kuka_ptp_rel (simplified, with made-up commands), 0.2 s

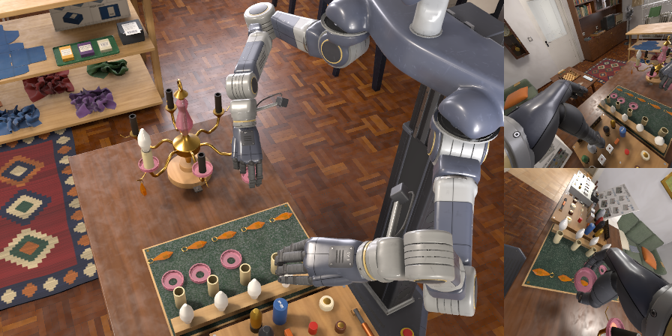R joints 69 76 -99 116 89 -54 -27, 377 -141 180, 0 -1 -100, 34 94 0, 49, tips 15 14 124, 24 78 125, 6 79 125, -10 41 57, -22 41 52. L joints 50 71 -19 79 84 -111 -6, 486 310 432, -7 -42 -91, -85 50 -16, 96, tips 15 12 123, 21 -106 124, 4 -106 125, -13 -107 122, -28 -104 102. Torso joints 647. Base. Camera 830 738 1217, -32 -62 -72, -89 45 0

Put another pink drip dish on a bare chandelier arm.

R: PTP_REL {A1 4.17, A2 1.67, A3 5.73, A4 -4.36, A5 12.71, A6 -9.44, A7 -17.21}
R: GRIP(34.4)
L: PTP_REL {A1 -0.01, A2 0.01, A3 -0.01, A4 -0.06, A5 -0.02, A6 0.02, A7 -0.04}
